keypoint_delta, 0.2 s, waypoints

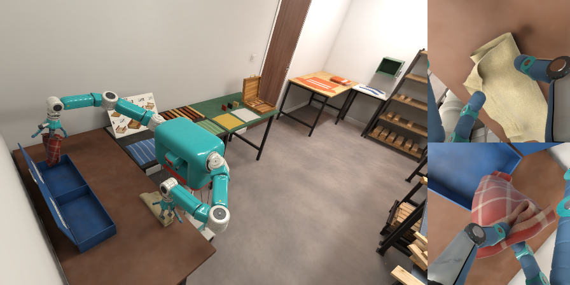R -824 852 1100, -27 96 -9, -59 -9 80, 1, tips 0 6 119, 83 0 119, 0 21 121, -75 0 122. L -96 1045 792, -1 100 0, -50 0 -87, 45, tips 0 29 123, 94 0 110, 0 -29 123, -96 0 108. Base. Camera 1116, 9 56 82, 99 -15 0

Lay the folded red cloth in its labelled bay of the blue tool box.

R498496488517505510520506501t500515488i502500499m500475486r499500500 L500500500498500496502500504t500500500i503500498m500500500r500500500
